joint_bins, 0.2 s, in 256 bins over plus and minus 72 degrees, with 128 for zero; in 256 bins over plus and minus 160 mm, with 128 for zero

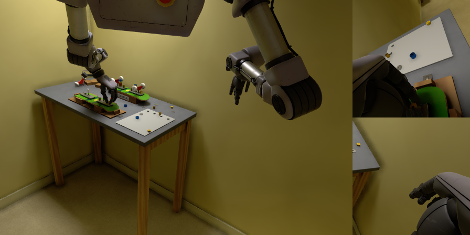R joints -36 30 139 9 -65 24, 307 -329 1006, 0 0 -100, 100 0 0, 96, tips 15 -12 123, 26 105 124, 5 106 125, -16 106 122, -40 102 103. L joints 28 13 55 47 -93 -107, 485 297 846, 1 0 -100, 13 99 0, 5, tips 15 -37 124, 21 -57 125, 5 -56 125, -11 -40 59, -27 -37 54. Torso joints 764. Base. Camera -693 -130 1348, 90 4 -43, 9 -99 8

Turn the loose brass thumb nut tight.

128 128 128 128 128 128 255 128 128 128 128 128 128 128 128 128 128 128 128 128 128 128 128 128 128 128 128 127 0 128 128 128 128 128 128 128 128 128 128 128 127 128 127 127 128 128 128 128
